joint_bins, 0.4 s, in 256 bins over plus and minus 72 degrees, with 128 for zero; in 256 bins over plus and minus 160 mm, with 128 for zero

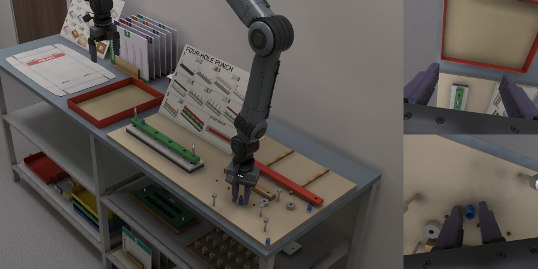R joints -4 65 -89 78 3 -13 60, 18 -489 41, 0 0 -100, -49 87 0, 27. L joints -44 78 -43 139 -4 -57 -5, 40 291 266, 0 0 -100, 100 0 0, 94. Torso joints 735. Base. Camera -1023 -1422 1145, 58 62 -53, 74 -67 2

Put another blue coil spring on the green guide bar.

128 128 128 128 128 128 128 1 128 128 128 128 128 128 128 255 128 128 128 128
